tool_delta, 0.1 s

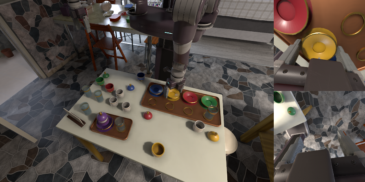R -367 334 868, 0 100 0, -83 0 56, 94. L 204 606 524, 1 100 1, -92 1 -38, 94. Base. Camera 1433, -3 74 67, 100 4 0

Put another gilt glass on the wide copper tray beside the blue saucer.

R500500500 L501500490500500500500 B500500500
